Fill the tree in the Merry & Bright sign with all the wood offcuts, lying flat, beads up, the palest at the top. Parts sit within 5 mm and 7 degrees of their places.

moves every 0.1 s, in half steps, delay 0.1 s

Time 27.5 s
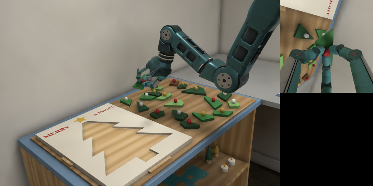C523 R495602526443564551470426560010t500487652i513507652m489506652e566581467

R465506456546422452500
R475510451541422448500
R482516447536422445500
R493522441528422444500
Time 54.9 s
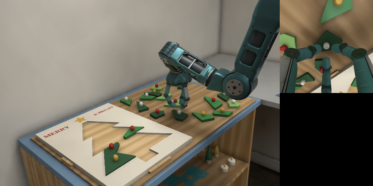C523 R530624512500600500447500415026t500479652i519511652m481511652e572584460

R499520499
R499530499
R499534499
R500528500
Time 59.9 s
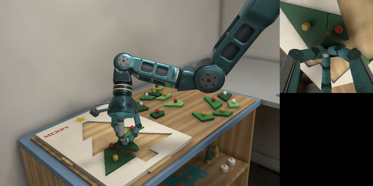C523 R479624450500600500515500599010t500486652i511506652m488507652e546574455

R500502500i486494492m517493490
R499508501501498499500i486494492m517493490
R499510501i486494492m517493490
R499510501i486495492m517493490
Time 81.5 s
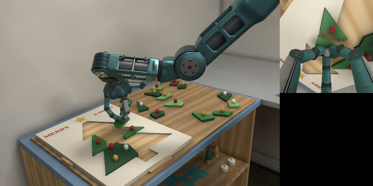C523 R472621482500600509463508408010t500487651i513507652m489506652e531563453

R503518500
hold
hold
hold
R500502500
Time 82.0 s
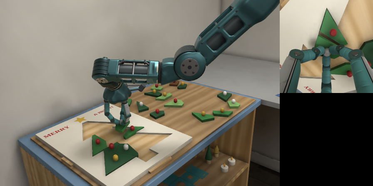C523 R473624482502600508467509406010t500487651i513507652m489506652e531563453

R499506501497502500500
R499510501496504499500
R499510501
R499510501
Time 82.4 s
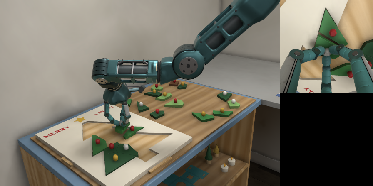C523 R472625482503600507466507406010t500487651i513507652m489506652e530562453

R500512500
R500512500
R501512501
R501510501i485491491m514492492
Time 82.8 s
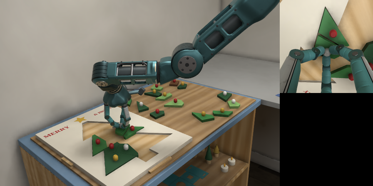C523 R472628482503600507466507406010t500487651i513507652m489506652e529561453

R503510503
R504510501
R504510501
hold
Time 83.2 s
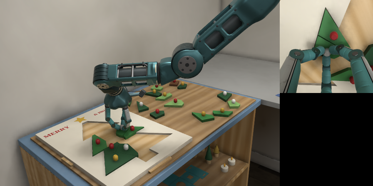C523 R473630482503600507466507406010t500487651i513507652m489506652e529561454

hold
Rt500509496i487492493m512494493
Rt500504498i495496497m505497497
Rt500499500i501500500m499500500
Rt500499500
Rt500498500i501501500m499501500
Rt500498500i502501500m498501500
Rt500496500i503502500m497502500
Rt500497500
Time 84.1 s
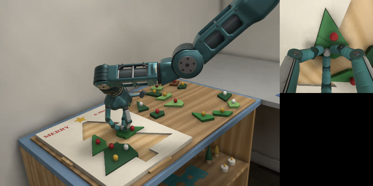C523 R473630482503600507466507406016t500484652i515509652m487508652e529561454

Rt500497500m497502500
hold
Rt500498500m498501500
R500488500
R500474503
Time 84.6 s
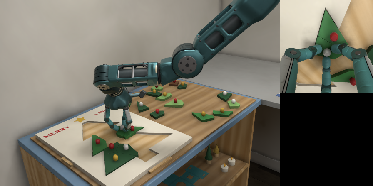C523 R473630482503600507466507406023t500480652i518510652m483510652e529561454

R505460518
R514452541499500501500
R524458576
R535472605496498502500
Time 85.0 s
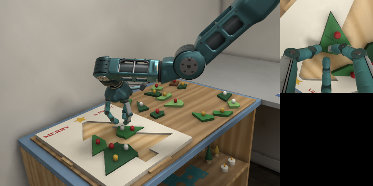C523 R474623486503600506466507406024t500479652i518510652m482510652e532563455

R538484622496498502500
R540492626496498502500
R540500624496498502500
R540506621496498502500
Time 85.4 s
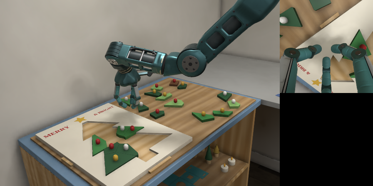C523 R482619509501600503467503406024t500479652i518510652m482510652e536565467

R535512608
R529518591499500501500
R520522560
R512522534
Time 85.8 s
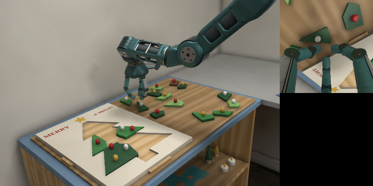C523 R489621532501600500468500405024t500479652i518510652m482510652e538561479

R505514513501498501500
hold
hold
hold
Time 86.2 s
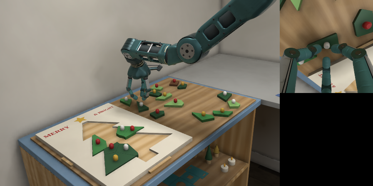C523 R490624537500600500468500405024t500479652i518510652m482510652e539560482

R500514500
R499526499
R500532497
R499530499500502500500
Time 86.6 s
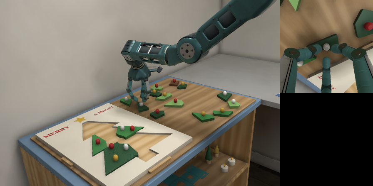C523 R490627536500600500468500405024t500479652i518510652m482510652e538559482

R500524500
R500516500
hold
R500502500
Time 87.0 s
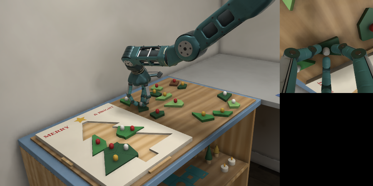C523 R490632536500600500467500405024t500479652i518510652m482510652e537558483

hold
hold
Rt500504500i496498500m504498500
hold
Rm504498500
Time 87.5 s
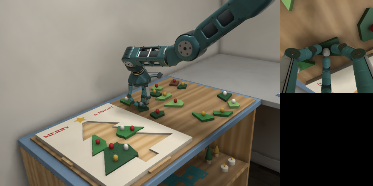C523 R490632536500600500467500405021t500481652i516509652m484509652e537557483

Rt500504500i496498500m504498500
Ri496498500m504498500
Rt500504500i496498500m504498500
Rt500501499i497498498m503498498
R500502500t500506496i491495494m509495494
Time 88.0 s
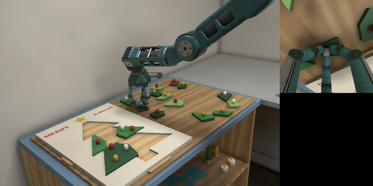C523 R490632536500600500467500405013t500485652i513507653m487507653e537557483

Rt500511494i485491490m515491490
Rt500512494i485491491
R499492501501502501500
R497476506503506503500
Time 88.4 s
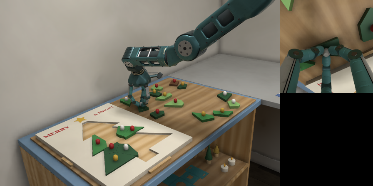C523 R490632536500600500467500405011t500486651i512507651m489506651e537557483

R497458506506516508500
R497440503509532514500
R504440490507554518500
R513450471503578523500
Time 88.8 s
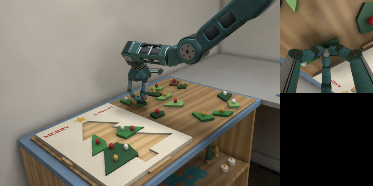C523 R490626537496600503460501409010t500486651i512507651m489506651e539560481

R515466456501590528500
R504474449499594535500
R481476454498588545500
R448472464499578559500
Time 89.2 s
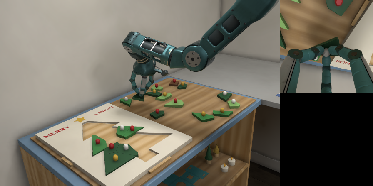C523 R491617531482597513418492443010t500486651i512507651m489506651e543566477

R428470462496572568500
R425468448486570570500
R433470431470568566500
R446472415456568560500
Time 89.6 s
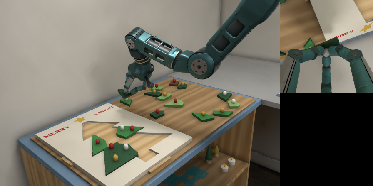C523 R480610523453584529412453494010t500486651i512507651m489506651e546570471

R462478400445568549500
R480486387434568537500
R500494378428566523500
R521502374427564507500
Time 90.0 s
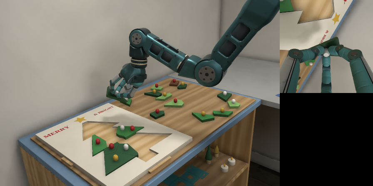C523 R469604501439572532452434558010t500486651i512507651m489506651e551575466

R542510380430564489500
R563518391436564475500
R580526405447568463500
R591532419458572454500
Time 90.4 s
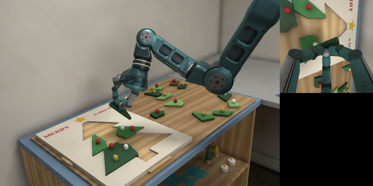C523 R477606476455587519488473596010t500486651i512507651m489506651e557579460

R579530434467578460500
R547524451473588474500
R522522463477596484500
R512524473480600489500
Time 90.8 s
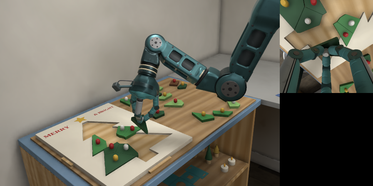C523 R493612462488599511539495592010t500486651i512507651m489506651e564583454

R509528479484592493500
R508534486487580496500
R508536491491558497500i486491492m514491492
R507536496494532497500i486491492m514491492
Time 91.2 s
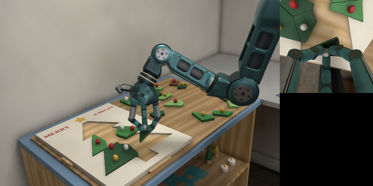C523 R495618457499600503587500550010t500486651i512507651m489506651e571585450

R504526498i486491492m513491492
R501514499i486491491m513491491
R500504500500500500500i486490491m513491491
Ri486490491m513491491
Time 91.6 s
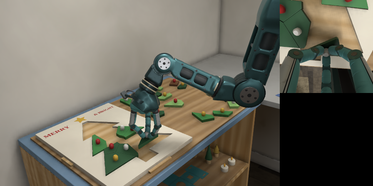C523 R496624456500600500593500537010t500486651i512507652m489506652e574585449

Ri487490492m513491492
R500502500i487490492m513491492
R500506500500502500500i487490492m513491492
R501510501i487490492m513490492
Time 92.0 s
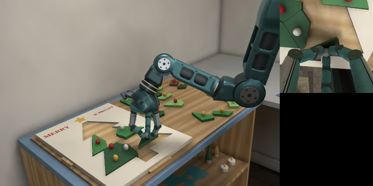C523 R496624456500600500593500536010t500486651i512507652m489506651e574585449

R501512501499502499500i487490492m513490492
R500512503i487490492m513490492
R499512501i487490492m513490492
R500510500i487490491m513490491
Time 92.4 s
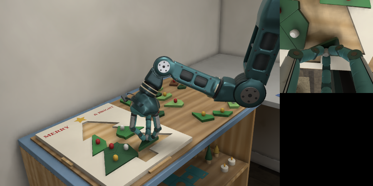C523 R497627457501600499594499535010t500486651i512507652m489506652e575586449

R501512499i487490491m513490491
R501512499500502500500i487490492m513490492
R501510499i487490492m513490492
R501510499500504500500i487490492m513490492
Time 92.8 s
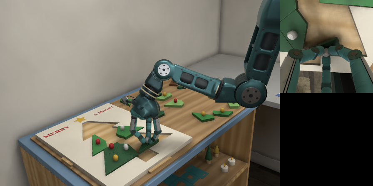C523 R497629456501600499594499535010t500486651i512507652m489506651e575586449

R501508499i487490492m513490492
R501506499i487490492m513490492
Ri487490491m513490491
Ri487490491m513490491
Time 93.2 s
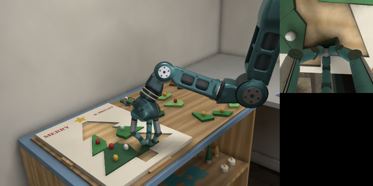C523 R497630456501600499594499533010t500486651i512507652m489506652e576586449

Ri487490491m513490491
Rt500508496i491493494m509493494
Rt500502499i497498499m503498499
Rt500499500i501500500m499500500
Rt500499500i501501500m499501500
Rt500498500i501501500m498501500
Rt500498500i502501500m498501500
Rt500497500i502501500m498501500
Rt500498500i503502500m497502500
Rm497502500
Rt500499500i502501500
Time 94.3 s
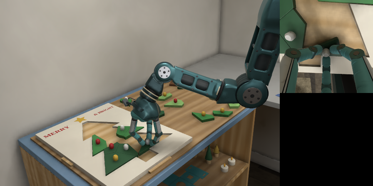C523 R497631456501600499594499533019t500481652i515509652m485509652e576586449

R500496500t500499501
R500484500t500499501i501501501m499501501
R499470507500502500500
R498460531501508501500
